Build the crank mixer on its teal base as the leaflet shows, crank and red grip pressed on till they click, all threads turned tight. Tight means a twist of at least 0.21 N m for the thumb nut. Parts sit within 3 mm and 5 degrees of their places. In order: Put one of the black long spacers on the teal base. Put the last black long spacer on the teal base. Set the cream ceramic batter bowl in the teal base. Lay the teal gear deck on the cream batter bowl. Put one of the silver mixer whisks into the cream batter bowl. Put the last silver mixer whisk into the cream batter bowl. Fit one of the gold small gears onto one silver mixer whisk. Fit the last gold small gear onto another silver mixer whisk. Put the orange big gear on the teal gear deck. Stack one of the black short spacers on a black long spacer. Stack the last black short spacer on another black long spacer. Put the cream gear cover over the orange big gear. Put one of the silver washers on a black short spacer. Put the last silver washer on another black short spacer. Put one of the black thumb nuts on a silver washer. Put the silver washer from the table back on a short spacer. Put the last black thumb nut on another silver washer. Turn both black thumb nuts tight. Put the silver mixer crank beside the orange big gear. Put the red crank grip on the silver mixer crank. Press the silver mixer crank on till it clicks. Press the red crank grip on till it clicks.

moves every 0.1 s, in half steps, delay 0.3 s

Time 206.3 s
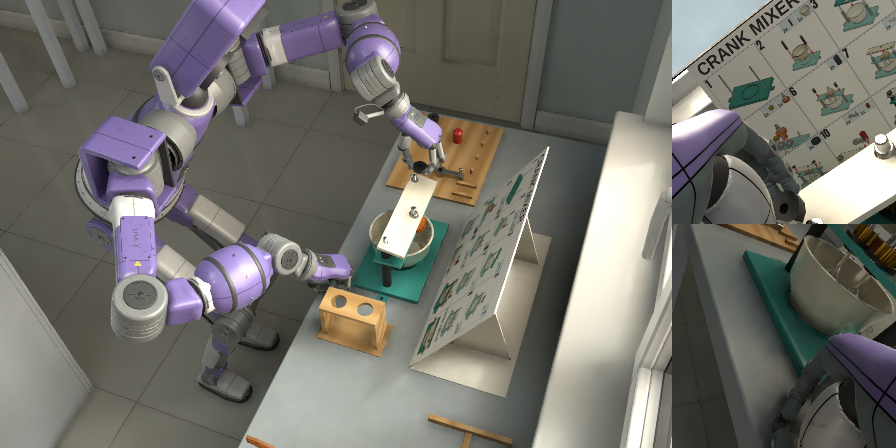C548 R473818494500600500592500538003t518533607i518558608m507544569r490541561e394751439 L523768535499600500408499539020t515472624i524438625m506436625r490457556e495734619

R500462500
R502432501
R502408501m500501499r500501499
R502390501
R506386500e500454500
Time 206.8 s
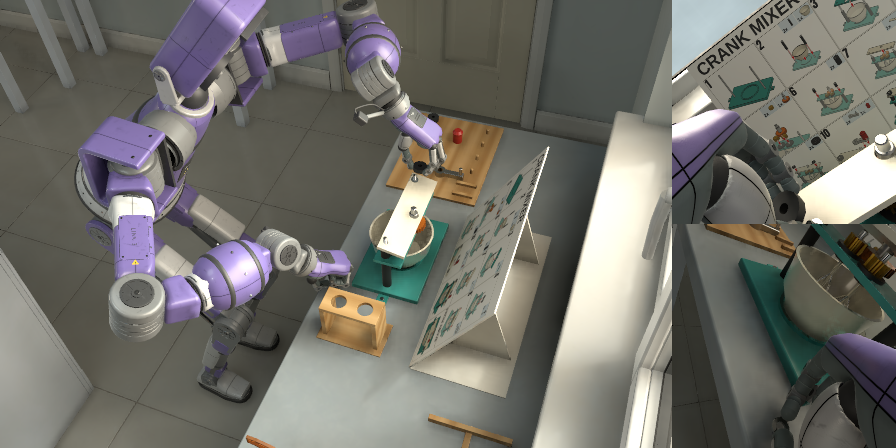C548 R473812494500600500593500538003t518533606i519558609m507544565r490541559e393749439 L523769535499600500408498539020t515472624i524438625m506436625r490457556e495734619

R522392498e514452502
R545402495e537456509
R568416493
R588432491
R600452489
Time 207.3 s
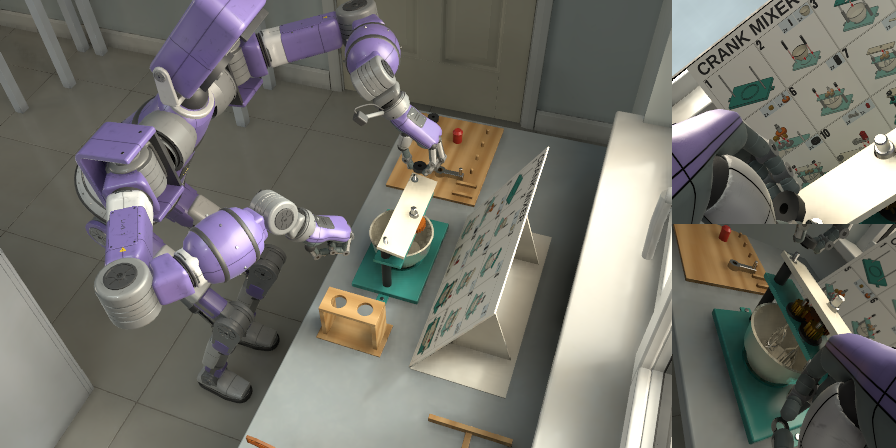C548 R476785493500600500593500538003t518533606i519558609m507545565r490542558e393739439 L523769535499600500408499538020t515472624i524438625m506436625r490457556e495734619

R606460489
R586482490e564490528
R557510493e538500518
R528526496e517508507
Rt500502499e506508502
